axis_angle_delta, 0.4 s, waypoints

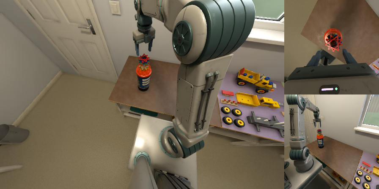R 489 282 1159, 0 0 -100, 68 -73 0, 73. Base. Camera -12 167 1538, 47 12 -87, 24 -97 0

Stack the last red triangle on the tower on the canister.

position: -5.0 -3.3 3.7
base: 0.0 0.0 0.0
